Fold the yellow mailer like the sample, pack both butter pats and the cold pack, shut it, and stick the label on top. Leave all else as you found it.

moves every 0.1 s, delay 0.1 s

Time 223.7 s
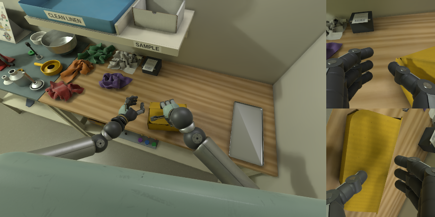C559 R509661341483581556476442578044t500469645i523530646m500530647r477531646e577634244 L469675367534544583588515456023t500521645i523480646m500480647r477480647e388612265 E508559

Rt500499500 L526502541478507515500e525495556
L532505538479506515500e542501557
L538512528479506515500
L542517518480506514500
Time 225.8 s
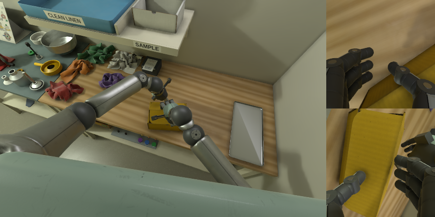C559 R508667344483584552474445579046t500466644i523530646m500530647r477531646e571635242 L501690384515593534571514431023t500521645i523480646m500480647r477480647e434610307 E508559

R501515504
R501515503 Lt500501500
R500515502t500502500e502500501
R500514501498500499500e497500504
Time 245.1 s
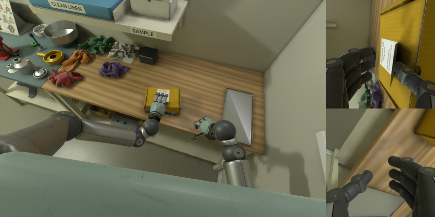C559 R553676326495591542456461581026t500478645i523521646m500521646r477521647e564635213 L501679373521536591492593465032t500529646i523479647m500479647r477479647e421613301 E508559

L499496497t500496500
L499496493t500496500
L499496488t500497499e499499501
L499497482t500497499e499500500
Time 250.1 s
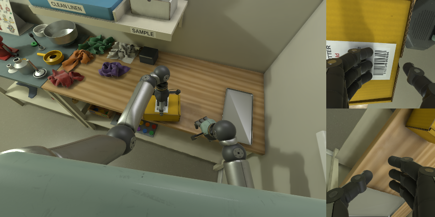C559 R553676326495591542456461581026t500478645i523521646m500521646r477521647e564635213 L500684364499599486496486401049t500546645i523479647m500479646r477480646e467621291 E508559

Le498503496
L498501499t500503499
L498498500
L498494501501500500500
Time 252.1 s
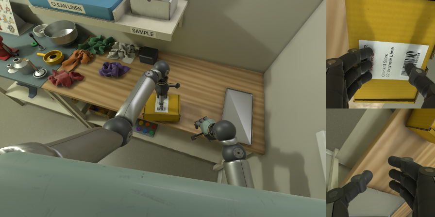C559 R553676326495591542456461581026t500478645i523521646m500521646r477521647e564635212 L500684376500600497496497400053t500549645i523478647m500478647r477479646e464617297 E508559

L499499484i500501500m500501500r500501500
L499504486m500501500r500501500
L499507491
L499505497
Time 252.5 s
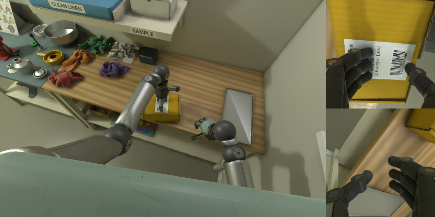C559 R553676326495591542456460581026t500478645i523521646m500521646r477521647e564635213 L500684371500600497496497400053t500549645i523479647m500479647r477479647e464622292 E508559

L499502498
L499499497i500499500m500499500r500499500
L499496492
L499493486
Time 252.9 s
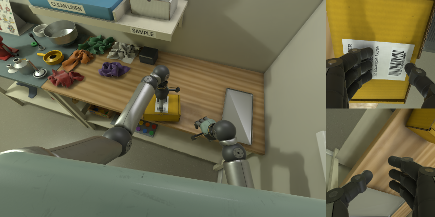C559 R553676325495591542456461581026t500478645i523521646m500521646r477521647e564635212 L500684370500600497496497400053t500549645i523479647m500479647r477479647e463622290 E508559

L498494479
L498498475
L499504480
L499508488
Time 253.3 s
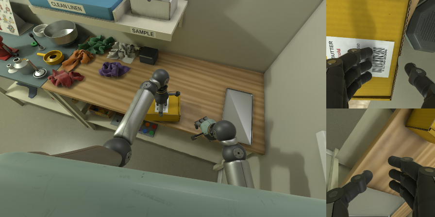C559 R553676326495591542456460581026t500478645i523521646m500521646r477521647e564635213 L499683361500600497496497400053t500549645i523479647m500478647r477479647e463627283 E508559

L499507495
L499504498
L499500498
L499496496
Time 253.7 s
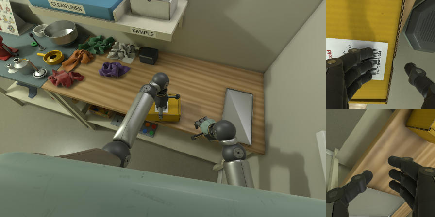C559 R553676326495591542456461581026t500478645i523521646m500521646r477521647e564635213 L499685360500600497496497400053t500549645i523479646m500479646r477479646e463628280 E508559

L499494493
L499493490
L499499489
L499505490
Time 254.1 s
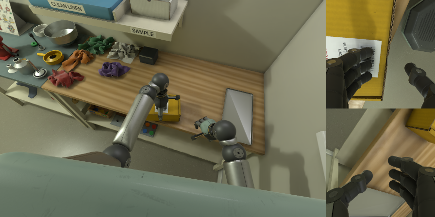C559 R553676326495591542456461581026t500478645i523521646m500521646r477521647e564635213 L499683356500600497496497400053t500549645i523479647m500478646r477479646e463629277 E508559

L499507494
L500506498
L500504499
hold
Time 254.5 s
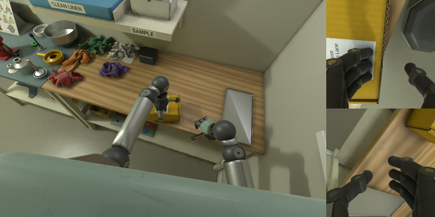C559 R553676326495591542456461581026t500478645i523521646m500521646r477521647e564635213 L499685355500600497496497400052t500549645i523479646m500479646r477480646e462630276 E508559

hold
L498494498
L495485498501501500500i500500501m500500501r500500501
L485478498507503499500t500502500i500495500m500495500r500495500
L472478495512505498500t500503500i500490500m500490500r500490500
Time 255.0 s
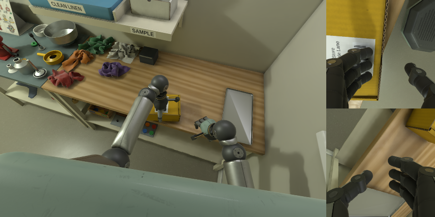C559 R553676326495591542456461581026t500478645i523521646m500521646r477521647e564635213 L498682354500600498495498400053t500549645i523479647m500478647r477479647e462630274 E508559

L458481492517507496500t500501500i500487500m500487500r500487500
L449484492521509496500i500487500m500488500r500487500
L444485492523510496500t500498500m500492500
L446485493523510496500t500497500
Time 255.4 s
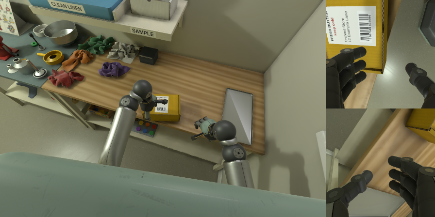C559 R553676326495591542456460581026t500478645i523521646m500521646r477521647e564635213 L482674353506597522485523404066t500551645i523467647m500467647r477467647e452636258 E508559

L454487494520509497500t500497500e494500458
L464490495516507498500t500497500e503498471
L479495497509504499500t500497500e504499484
L494498499t500496500e500499496
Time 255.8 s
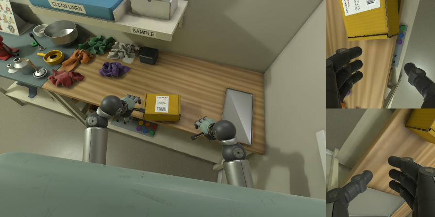C559 R553676326495591542456461581026t500478645i523521646m500521646r477521647e564635213 L462668351515586549475551418067t500548645i523462647m500463647r477463647e450636239 E508559

L499499499e498500500
Lt500496500
hold
Lt500496500
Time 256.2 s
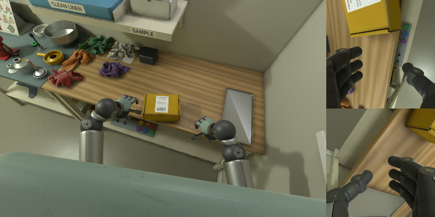C559 R553676326495591542456461581026t500478645i523521646m500521646r477521647e564635213 L460668351516585550474553419064t500545645i523462647m500463647r477462647e449636237 E508559

hold
Lt500497500
hold
hold
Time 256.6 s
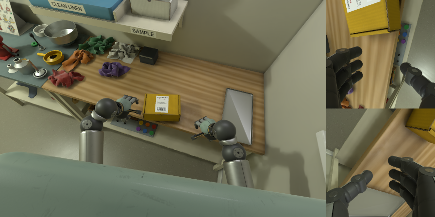C559 R553676326495591542456461581026t500478645i523521646m500521646r477521647e564635213 L460668351516585550474553419061t500541645i523462647m500463647r477462647e450636237 E508559

hold
hold
hold
hold
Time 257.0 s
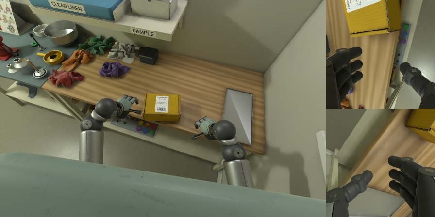C559 R553676326495591542456461581026t500478645i523521646m500521646r477521647e564635213 L460668351516585550474553419060t500541645i523462647m500463647r477462647e450636237 E508559

done
